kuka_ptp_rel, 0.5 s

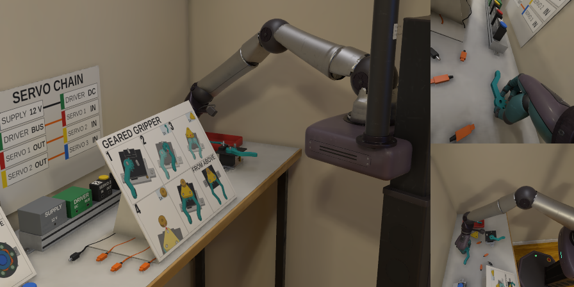R joints 2 78 12 49 32 53 -102, 686 151 14, 0 0 -100, 14 99 0, 14, tips 15 26 123, 16 67 124, 6 43 72, -10 40 64, -22 39 57. Torso joints 737. Base. Camera -795 1274 650, 72 -63 -30, -66 -75 -1

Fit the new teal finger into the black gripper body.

GRIP(14.2)
SET_thumb({thumb_x -0.5, thumb_y -8.0, thumb_z 2.5})
SET_index({index_x -1.0, index_y 6.4, index_z 2.5})
SET_middle({middle_x 0.1, middle_y 0.0, middle_z 3.1})
SET_ring({ring_x 0.0, ring_y 0.3, ring_z 3.2})
SET_little({little_x -0.5, little_y 0.0, little_z 2.8})
